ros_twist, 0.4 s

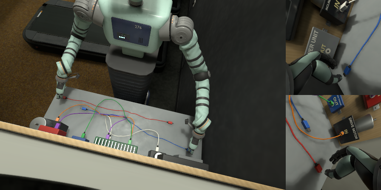R 340 -381 71, 2 -33 -94, 100 5 0, 25, tips 13 20 105, 20 58 105, 6 59 105. L 474 483 73, 7 32 -94, -98 20 0, 26, tips 13 -20 104, 20 -58 105, 6 -59 106. Base. Camera 625 134 960, -42 -1 -91, -21 97 9

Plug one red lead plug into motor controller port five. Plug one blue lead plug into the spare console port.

right_twist: {linear: {x: 0.005, y: -0.011, z: -0.037}, angular: {x: 0.05, y: 0.01, z: -0.11}}
right_gripper: {position: 0.026}
right_thumb: {thumb_x: 0.000, thumb_y: 0.000, thumb_z: 0.000}
right_index: {index_x: 0.000, index_y: 0.000, index_z: 0.000}
right_middle: {middle_x: 0.000, middle_y: 0.000, middle_z: 0.000}
left_twist: {linear: {x: 0.020, y: 0.021, z: -0.043}, angular: {x: -0.05, y: 0.03, z: 0.11}}
left_gripper: {position: 0.026}
left_thumb: {thumb_x: 0.000, thumb_y: 0.000, thumb_z: 0.000}
left_index: {index_x: 0.000, index_y: 0.000, index_z: 0.000}
left_middle: {middle_x: 0.000, middle_y: 0.000, middle_z: 0.000}
cmd_vel: {linear: {x: 0.000, y: 0.000}, angular: {z: 0.000}}
